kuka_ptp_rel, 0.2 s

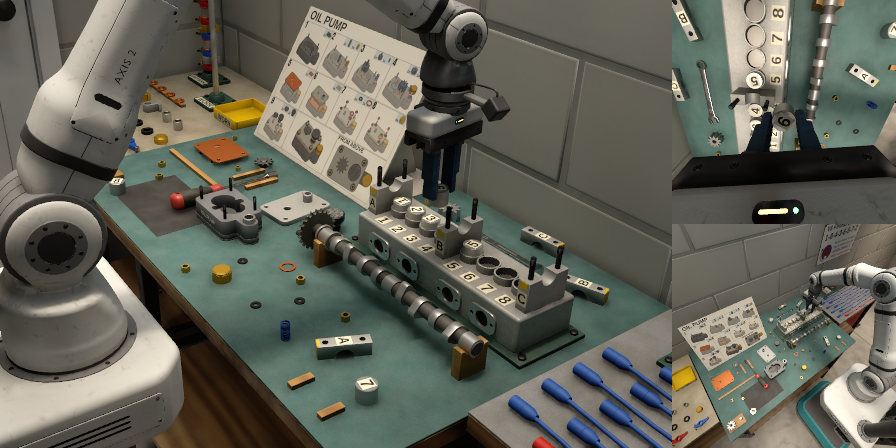R joints 8 25 100 0 55 -107, 582 -74 191, -1 0 -100, -99 -16 1, 29. Torso joints 483. Base. Camera -135 -857 709, 50 72 -48, 83 -56 1

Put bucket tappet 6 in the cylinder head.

PTP_REL {A1 2.96, A2 4.86, A3 -6.96, A4 0.34, A5 1.80, A6 1.89}
GRIP(19.5)
